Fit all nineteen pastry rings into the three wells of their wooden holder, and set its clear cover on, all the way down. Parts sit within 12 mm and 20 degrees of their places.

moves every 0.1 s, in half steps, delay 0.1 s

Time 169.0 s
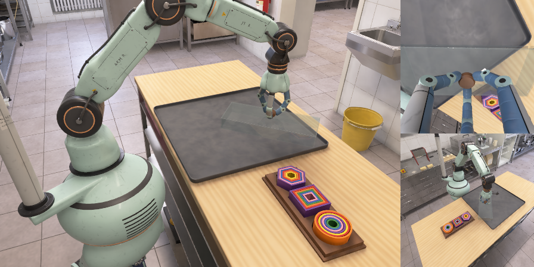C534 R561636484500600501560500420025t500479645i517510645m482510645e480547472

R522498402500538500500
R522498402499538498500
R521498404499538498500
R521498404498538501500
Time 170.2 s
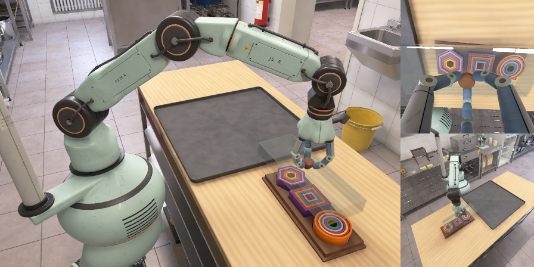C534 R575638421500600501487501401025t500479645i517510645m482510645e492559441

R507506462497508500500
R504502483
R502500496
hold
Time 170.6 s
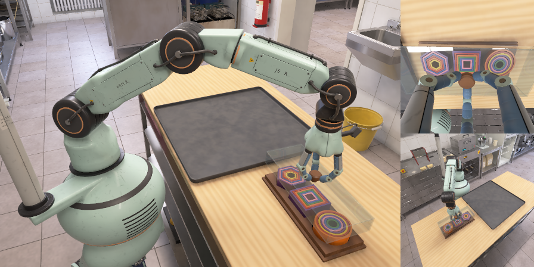C534 R576639413500600500481500402025t500479645i517510645m482510645e494563436

hold
R500506500500496500500
R502514499
R502522499500498500500
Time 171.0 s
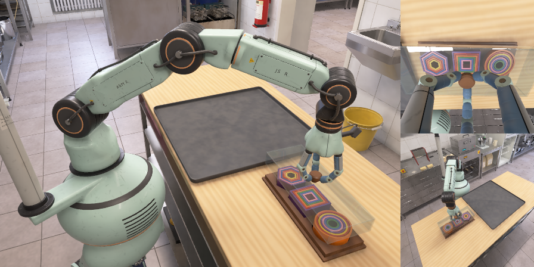C534 R576640413500600500482500402025t500479645i517510645m482510645e495563436

R500524500
R498526501
R498524501
R500518500
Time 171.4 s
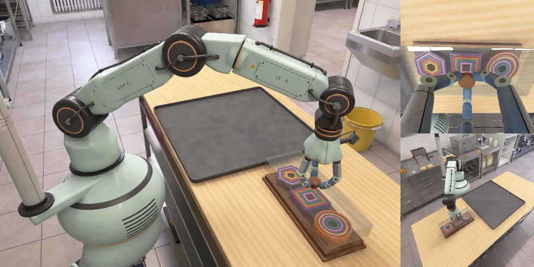C534 R577646412500600500483500401025t500479645i517510645m482510645e496565436

R500512500
Rm527482481
hold
hold
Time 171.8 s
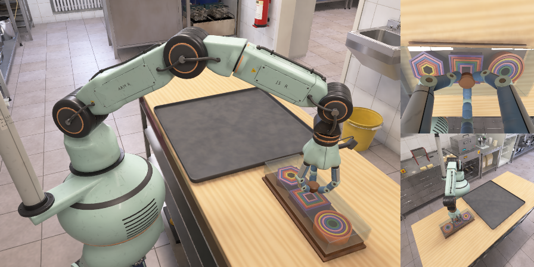C534 R577649412500600500483500401025t500479645i517510645m482510645e496566436

R499500498
R499502498
R500504500
R500508500
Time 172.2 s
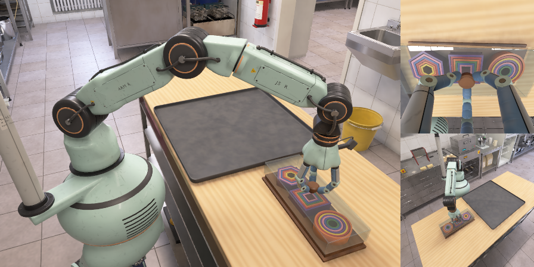C534 R577649412500600500483500401025t500479645i517510645m482510645e496566436

R500510500
R500510500
R500508500
R500508500
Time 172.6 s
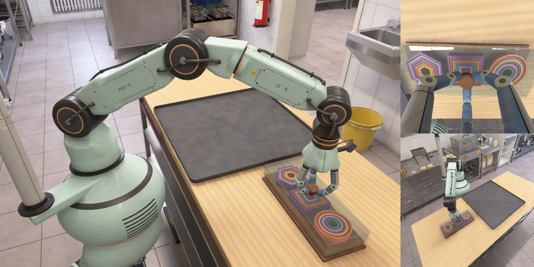C534 R577651412500600500483500401025t500479645i517510645m482510645e496567435

R500510500
R500510500
R500508500
R500498500
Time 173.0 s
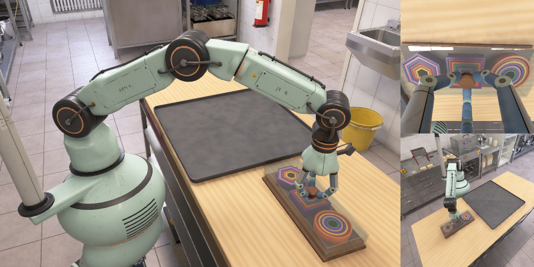C534 R577654412500600500483500401025t500479645i517510645m482510645e497568435

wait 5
R500500500t500518492i479487487m523486486
Rt500507497i491495496m510494496
Rt500499500i501500500m499500500
Rt500497500i502501500m498501500
Rt500496500i504502500m496502500
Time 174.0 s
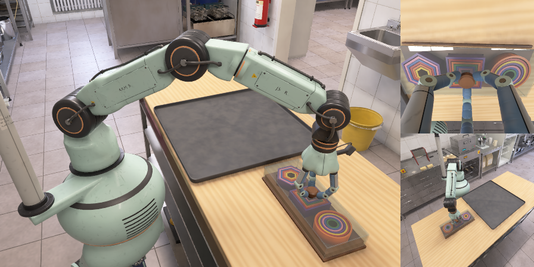C534 R577654412500600500483500401027t500477646i518510645m481511646e497567435

Rt500491500i509506500m492505500
Rt500492501i509505501m492505501
hold
hold
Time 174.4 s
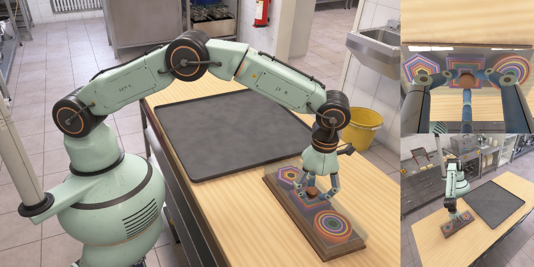C534 R577654412500600500483500401041t500470646i524514645m475514646e497568435

hold
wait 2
R500498500t500495500i505503500m496503500
R500484500t500485500i514508500m487508500
R500464500t500486500
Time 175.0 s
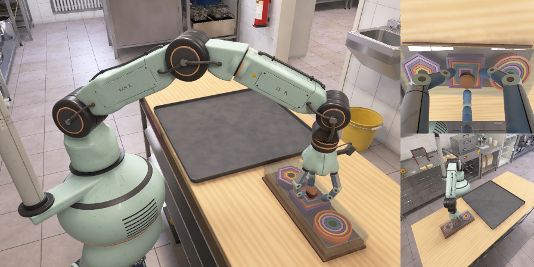C534 R577654412500600500483500401051t500466647i529517646m471517647e497567435

R499440498
R497422500
R488406502
R477398507
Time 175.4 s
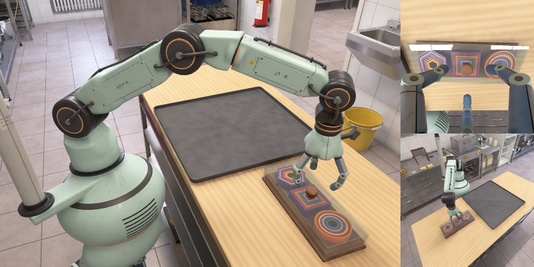C534 R576639412500600500483500401079t500453646i541524646m459524647e495564436

R457414511
R442442515
R446466514
R461482510
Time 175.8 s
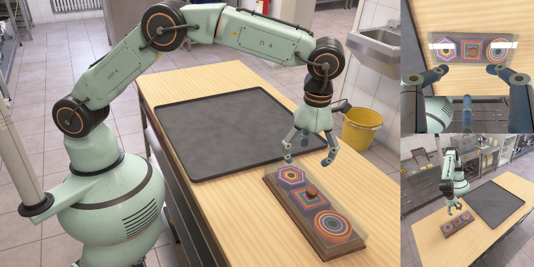C534 R566623415501600500483500401080t500452646i542524646m459524647e485551439

R478492505
hold
hold
R500502500
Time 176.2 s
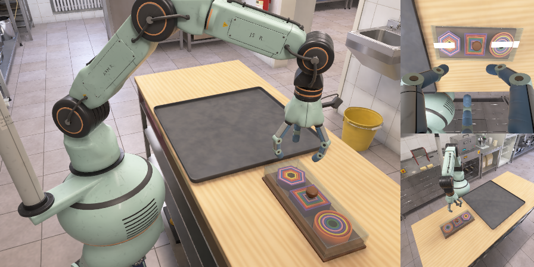C534 R562621416500600500483500401080t500452646i542524646m459524647e480546440

hold
hold
hold
hold
